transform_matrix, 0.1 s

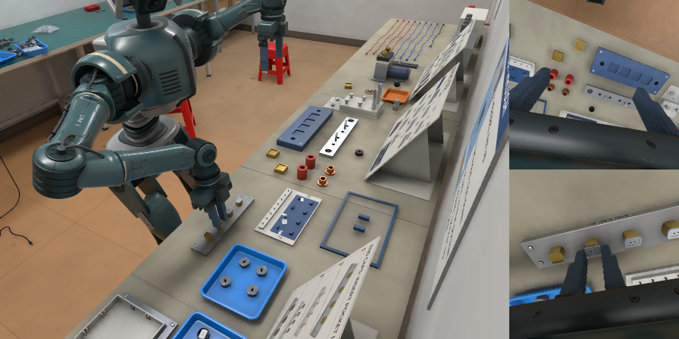R 360 -258 40, 16 -2 -99, 13 99 0, 20. L 345 172 321, 0 0 -100, 0 100 0, 110. Base. Camera 739 -846 725, -33 73 -60, 92 40 -3
right matrix: -0.979 0.135 0.155 0.360 0.133 0.991 -0.022 -0.258 -0.157 -0.001 -0.988 0.040; gripper: 0.020
left matrix: -1.000 -0.002 0.000 0.345 -0.002 1.000 -0.001 0.172 0.000 -0.001 -1.000 0.321; gripper: 0.110
base: 0.000 0.000 0.000

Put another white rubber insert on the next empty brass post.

right matrix: -0.980 0.134 0.149 0.358 0.133 0.991 -0.020 -0.258 -0.150 0.000 -0.989 0.040; gripper: 0.018
left matrix: -1.000 -0.002 0.000 0.344 -0.002 1.000 -0.001 0.172 0.000 -0.001 -1.000 0.322
